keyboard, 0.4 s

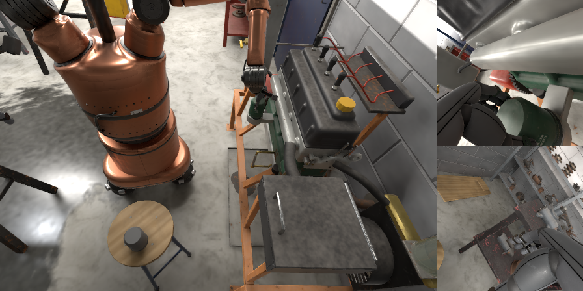R -385 319 244, 0 100 0, 23 0 -97, 81, tips 13 -10 103, 18 89 104, 3 90 105, -11 90 102. L 210 606 716, 2 100 0, -45 1 -89, 56, tips 13 -5 105, 18 -72 105, 3 -74 105, -11 -69 102. Camera 1303, 4 79 61, 100 -5 0

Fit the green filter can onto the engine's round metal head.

L> r3 s3 x15 thumb -1 0 0 middle 1 -1 -1 ring 1 1 1
